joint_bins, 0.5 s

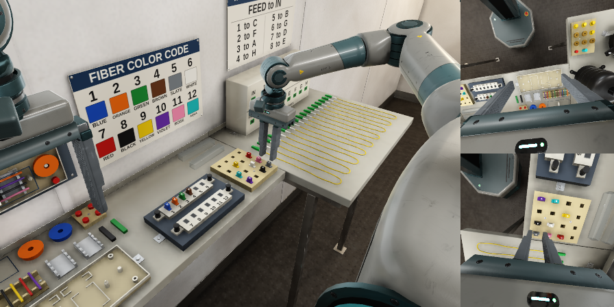R joints 103 62 -112 112 -88 77 -42, 542 -374 70, 0 1 -100, 100 2 0, 27. L joints 125 53 -97 122 119 -96 69, 453 259 317, 0 0 -100, 0 100 0, 128. Torso joints 745. Base. Camera 98 319 627, 54 -63 -56, -76 -65 0

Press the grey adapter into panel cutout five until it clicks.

125 130 128 128 125 126 127 55 128 128 128 128 128 128 128 255 128 128 128 128
